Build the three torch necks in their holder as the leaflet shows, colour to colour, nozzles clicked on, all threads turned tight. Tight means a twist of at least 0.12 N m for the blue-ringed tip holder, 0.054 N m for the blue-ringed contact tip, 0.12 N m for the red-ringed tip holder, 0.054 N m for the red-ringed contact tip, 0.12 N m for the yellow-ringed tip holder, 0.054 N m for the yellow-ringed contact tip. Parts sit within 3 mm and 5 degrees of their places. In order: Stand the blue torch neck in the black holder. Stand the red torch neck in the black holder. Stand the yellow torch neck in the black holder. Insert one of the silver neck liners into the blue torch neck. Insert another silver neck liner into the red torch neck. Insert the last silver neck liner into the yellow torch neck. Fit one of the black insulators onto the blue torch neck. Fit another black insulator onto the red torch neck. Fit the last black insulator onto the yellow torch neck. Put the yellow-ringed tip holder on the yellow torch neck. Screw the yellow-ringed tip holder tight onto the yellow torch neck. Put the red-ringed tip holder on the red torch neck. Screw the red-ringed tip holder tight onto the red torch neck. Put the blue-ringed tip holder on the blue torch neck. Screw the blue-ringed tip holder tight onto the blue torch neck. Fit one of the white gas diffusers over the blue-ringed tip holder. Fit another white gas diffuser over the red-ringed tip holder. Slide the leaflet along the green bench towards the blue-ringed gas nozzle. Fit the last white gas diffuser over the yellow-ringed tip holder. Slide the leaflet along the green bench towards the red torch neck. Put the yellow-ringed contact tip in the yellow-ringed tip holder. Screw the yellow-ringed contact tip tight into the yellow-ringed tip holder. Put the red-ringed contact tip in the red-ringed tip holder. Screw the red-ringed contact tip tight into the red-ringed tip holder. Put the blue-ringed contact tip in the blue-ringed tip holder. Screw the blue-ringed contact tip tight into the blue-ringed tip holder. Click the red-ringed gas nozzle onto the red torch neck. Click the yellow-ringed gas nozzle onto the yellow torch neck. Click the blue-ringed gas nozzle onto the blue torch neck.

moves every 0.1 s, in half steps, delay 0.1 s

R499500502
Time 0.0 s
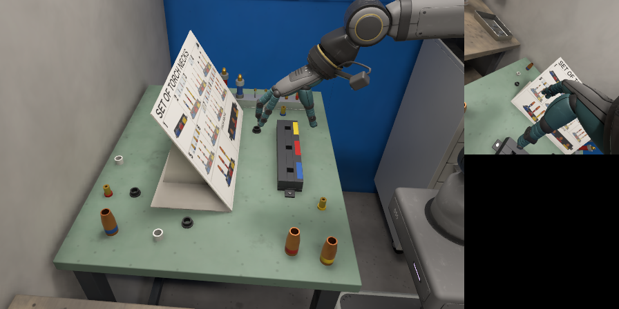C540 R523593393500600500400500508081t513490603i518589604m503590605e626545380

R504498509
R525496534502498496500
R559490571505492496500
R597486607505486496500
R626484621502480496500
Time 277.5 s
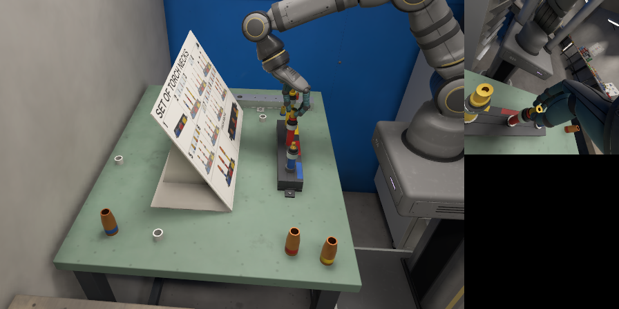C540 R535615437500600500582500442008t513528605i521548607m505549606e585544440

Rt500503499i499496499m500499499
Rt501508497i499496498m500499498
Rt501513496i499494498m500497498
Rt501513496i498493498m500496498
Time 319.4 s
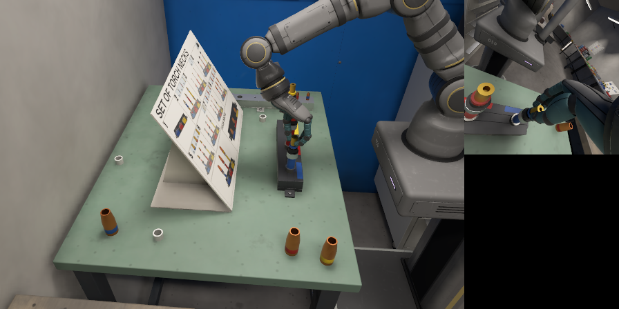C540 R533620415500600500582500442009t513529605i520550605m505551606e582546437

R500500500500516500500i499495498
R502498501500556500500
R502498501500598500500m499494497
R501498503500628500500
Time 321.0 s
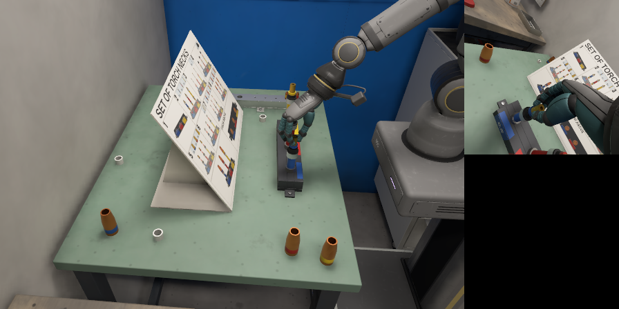C540 R533620415501600500401501486007t513531604i521550605m505551605e623530426

R496496498499576502500
R498498499499578502500
R498500499500592500500
R497500501500612500500
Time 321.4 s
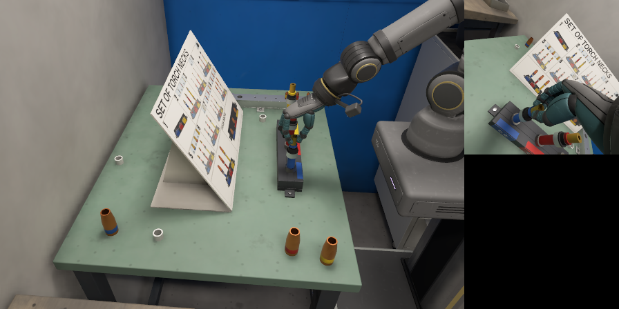C540 R533620415500600499403500525007t513531604i521550605m505551605e627533411

R499502502501630498500
R500506500501638498500
R500506500500640500500t502510497i498494498
R500504500500640500500
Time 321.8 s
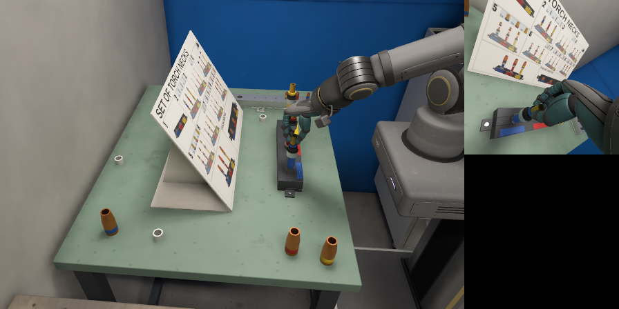C540 R533620415500600500446500584007t513531604i521550605m505551605e623548385

R499502502500640500500
R499500502500640500500
R499500502498640499500
R499500502498636499500
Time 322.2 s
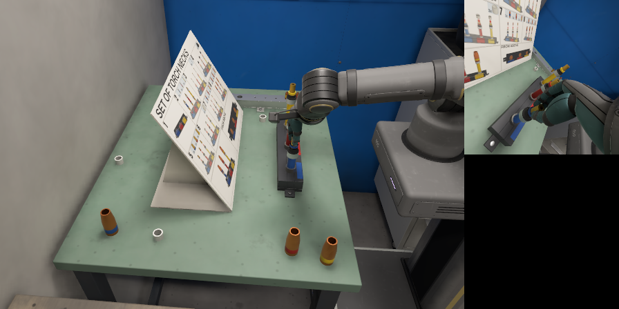C540 R533620415500600500524500597007t513530604i520550605m505550604e606562376

R499500502498604499500
hold
R499498502498522499500t502511496m501496499
hold
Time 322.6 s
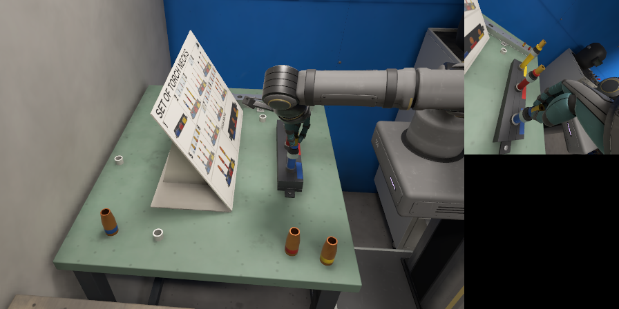C540 R533621415500600500564500577007t513530604i520550605m505550604e595567379

hold
hold
R501498503499456502500t501507498i499496499m500497499
R501498503499412502500t500501500i500499500m500499500
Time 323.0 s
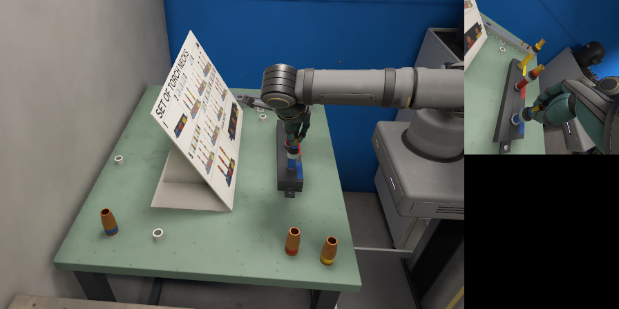C540 R533621415500600500561500579008t513530604i520550605m506551605e595567378

R502498501500374500500t500499500i500501500m500501500
R502498501500362500500t499499500i500501500m500502500
R500498500502358501500t499498500i500502500m500503500
R499498502502358501500t499498500i500503500m500503500
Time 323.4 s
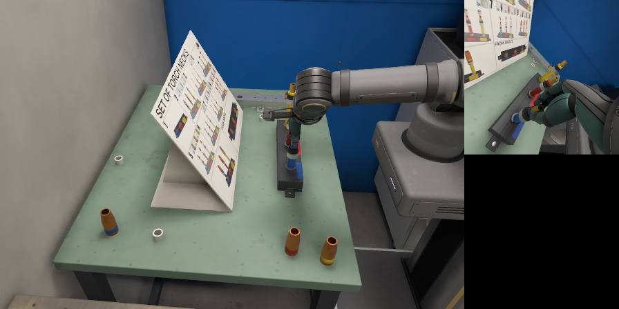C540 R533620415500600499483501599013t513527605i520552606m506553605e613558377

R501498503502358501500t500494500i500505500m500504500
R501498503500360500500t500495500i500503500m500502500
R501498503500360500500i500502500
R500498500499362502500
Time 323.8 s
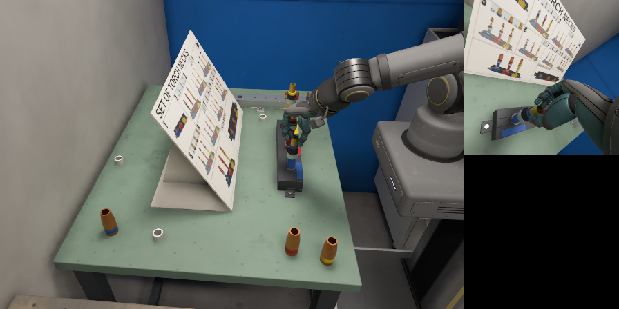C540 R533620415501600500423501564021t513523605i520556606m506556605e626542392

R500502500499378502500
R501506503499398502500
R501508503500414500500e481472619
R500508504501420498500
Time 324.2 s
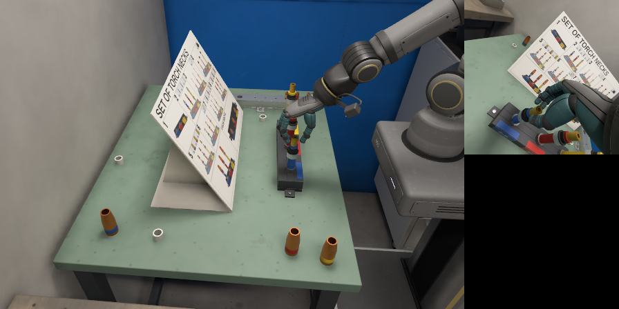C540 R533620415500600499400500505021t512522605i520556606m506556605e626531419

R500504504503422499500
R498502504502424501500
R496498503499422502500
R496498503499408502500
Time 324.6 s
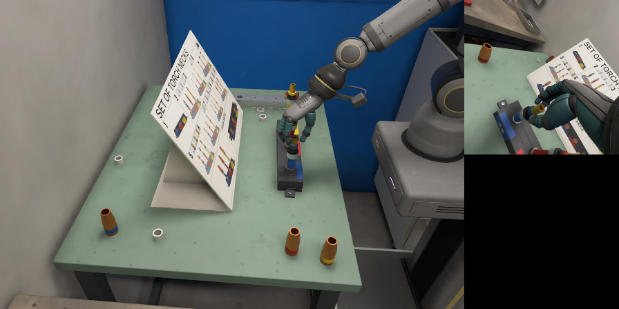C540 R533621415501600500407501463021t513522605i520556606m506556605e621530428

R496498503499386502500
R496498503499370502500
R496498503499362502500
R498498504500360500500
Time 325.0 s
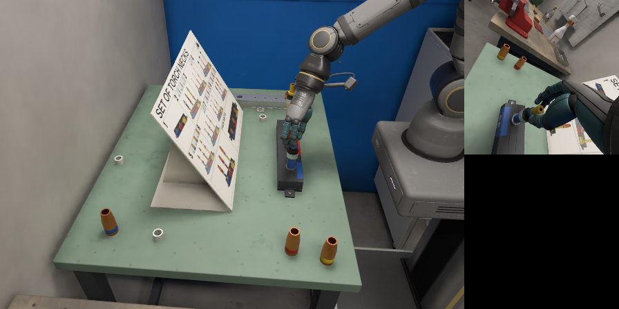C540 R533620415500600500451500413021t513522605i520556606m506556605e609532433

R500500504500360500500
R501500503500360500500
R499500502500360500500
R499500502500360500500
